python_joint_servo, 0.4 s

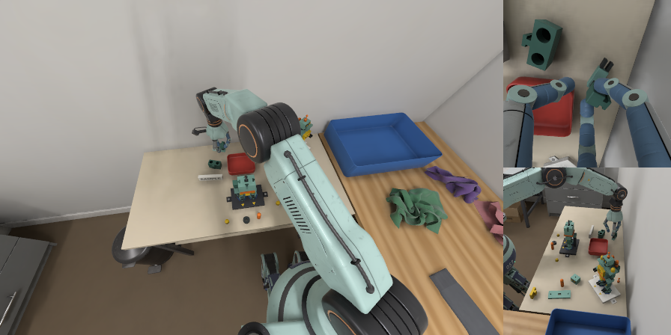R joints -29 55 54 -5 63 50, 564 320 75, 0 0 -100, 94 -33 0, 26, tips 0 -25 147, 16 9 151, -16 9 150. Torso joints 251. Base. Camera 43 206 704, 53 -3 -85, -6 -100 0
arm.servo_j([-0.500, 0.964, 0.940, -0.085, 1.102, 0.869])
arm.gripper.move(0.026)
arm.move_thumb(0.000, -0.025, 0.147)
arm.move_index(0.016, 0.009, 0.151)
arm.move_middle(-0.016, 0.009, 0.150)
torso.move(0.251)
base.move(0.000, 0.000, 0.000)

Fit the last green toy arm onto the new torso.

arm.servo_j([-0.492, 0.666, 1.355, -0.092, 0.983, 0.380])
arm.gripper.move(0.011)
arm.move_thumb(0.000, -0.025, 0.146)
arm.move_index(0.011, 0.008, 0.149)
arm.move_middle(-0.011, 0.009, 0.149)
